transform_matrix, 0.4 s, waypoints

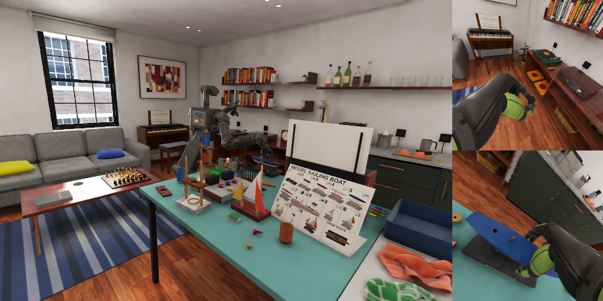R 60 -729 895, 0 -1 -100, 100 -8 0, 68, tips 15 6 125, 24 88 125, 6 89 125, -10 41 60, -22 40 54. L 690 131 1167, 70 -11 -71, -18 -98 -2, 3, tips 15 -33 124, 16 -58 125, 6 -45 63, -10 -43 56, -22 -42 51. Base. Camera -1448 -1690 1404, 71 66 -24, 69 -73 3
right matrix: 0.080 0.997 -0.005 0.060 0.997 -0.080 -0.010 -0.729 -0.010 -0.004 -1.000 0.895; gripper: 0.068; thumb: 0.015 0.006 0.125; index: 0.024 0.088 0.125; middle: 0.006 0.089 0.125; ring: -0.010 0.041 0.060; little: -0.022 0.040 0.054
left matrix: 0.693 -0.177 0.699 0.690 -0.138 -0.984 -0.113 0.131 0.707 -0.018 -0.707 1.167; gripper: 0.003; thumb: 0.015 -0.033 0.124; index: 0.016 -0.058 0.125; middle: 0.006 -0.045 0.063; ring: -0.010 -0.043 0.056; little: -0.022 -0.042 0.051
base: 0.000 0.000 0.000

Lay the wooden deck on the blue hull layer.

right matrix: 0.078 0.997 -0.005 0.060 0.997 -0.078 -0.009 -0.729 -0.010 -0.005 -1.000 0.901; gripper: 0.067; index: 0.024 0.087 0.125; middle: 0.006 0.088 0.125; ring: -0.010 0.041 0.064; little: -0.022 0.040 0.058
left matrix: 0.694 -0.177 0.698 0.690 -0.138 -0.984 -0.113 0.131 0.707 -0.018 -0.707 1.167; gripper: 0.000; thumb: 0.017 -0.046 0.120; index: 0.018 -0.045 0.121; little: -0.021 -0.042 0.051
